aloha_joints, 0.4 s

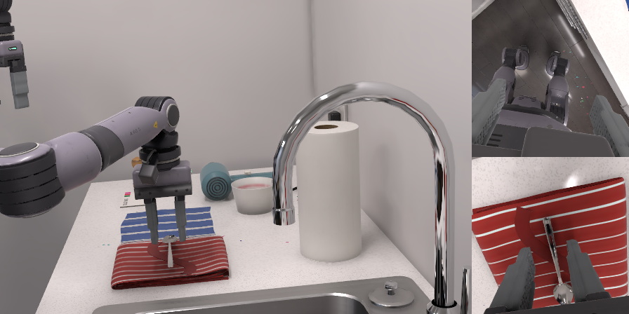R joints 74 94 -67 107 93 -96 -30, 335 -503 72, 1 0 -100, -69 72 -1, 36. L joints 133 -2 -93 75 133 -97 79, 338 -54 281, 0 0 -100, 0 -100 0, 94. Torso joints 368. Camera -432 -1323 465, 74 63 -23, 64 -77 -7
[2.327, -0.030, -1.621, 1.313, 2.323, -1.690, 1.372, 1.00, 1.290, 1.644, -1.167, 1.868, 1.626, -1.670, -0.530, 0.39, 0.368]

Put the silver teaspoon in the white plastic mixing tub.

[2.327, -0.030, -1.621, 1.312, 2.323, -1.690, 1.372, 1.00, 1.268, 1.656, -1.188, 1.877, 1.619, -1.626, -0.547, 0.39, 0.368]
